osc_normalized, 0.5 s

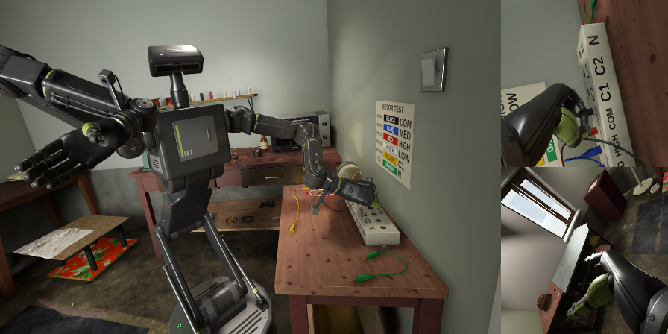R 410 -402 402, 89 -44 -14, -46 -84 -28, 96, tips 15 -12 123, 21 106 124, 4 106 125, -13 107 122, -28 104 102. L 571 357 54, 10 82 -56, -99 10 -3, 0, tips 16 -36 105, 18 -57 109, 7 -45 63, -10 -43 56, -22 -42 51. Base. Camera 908 -408 449, -76 59 -27, 64 76 -13

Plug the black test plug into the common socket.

[-0.002, 0.003, 0.002, 0.000, 0.000, 0.000, -1.00, 0.000, 0.000, 0.000, 0.000, 0.000, 0.000, 0.000, 0.000, 0.000, 0.000, 0.000, 0.000, 0.000, 0.000, 0.000, -0.005, 0.000, 0.011, 0.000, 0.000, 0.000, 1.00, -0.006, 0.015, 0.012, -0.004, -0.013, 0.010, 0.000, 0.000, 0.007, 0.000, 0.000, 0.000, -0.002, 0.000, 0.007, 0.000, 0.000, 0.000]
